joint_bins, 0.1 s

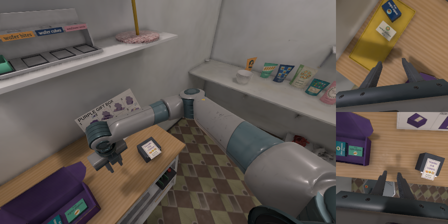R joints 76 4 -94 107 68 -88 74, 471 121 230, 12 7 -99, 50 -87 0, 34. L joints 52 96 -94 116 58 -56 113, 319 636 133, 4 20 -98, 98 -21 -1, 66. Torso joints 906. Base. Camera 135 -21 818, 70 -22 -67, -30 -96 0

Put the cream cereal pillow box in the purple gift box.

128 128 128 128 128 128 128 67 128 123 129 110 141 128 138 132 128 128 128 128
